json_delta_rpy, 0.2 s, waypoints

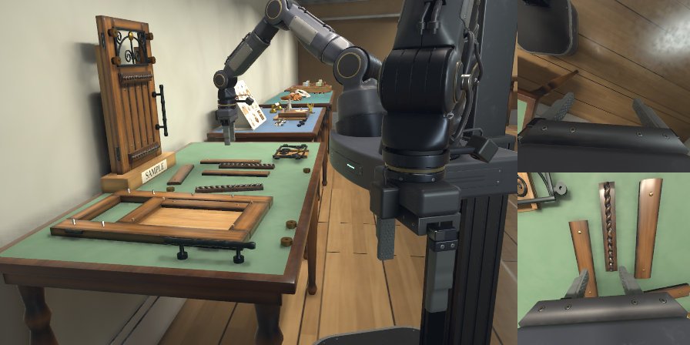R 404 -588 102, -1 -1 -100, 35 94 -2, 56. L 282 520 134, 0 0 -100, 0 100 0, 110. Base. Camera 517 934 385, -14 -96 -26, -99 15 -4

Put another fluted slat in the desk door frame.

{"right": {"position": {"x": -9.5, "y": -41.4, "z": 0.1}, "rotation": {"roll": 0.7, "pitch": -0.9, "yaw": 0.0}}, "left": {"position": {"x": -0.1, "y": -0.2, "z": 0.1}, "rotation": {"roll": 0.0, "pitch": -0.1, "yaw": 0.0}}}
